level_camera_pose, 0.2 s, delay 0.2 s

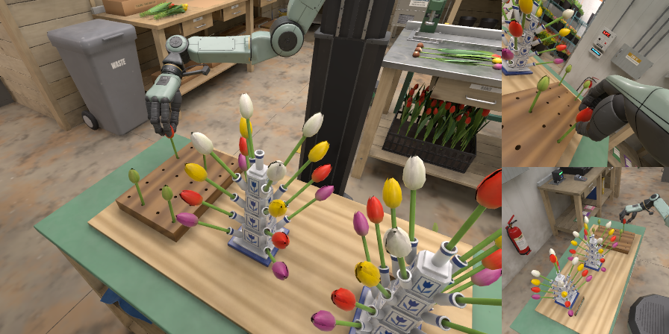R -260 461 715, -6 94 -34, -24 -35 -91, 23, tips 19 35 149, 30 77 150, 8 77 150, -13 49 73. Camera 1431, -1 66 76, 100 2 0
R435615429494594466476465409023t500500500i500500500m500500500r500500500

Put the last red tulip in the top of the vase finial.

R435608429494594466476465409008t501506499i500497499m500497499r500501498
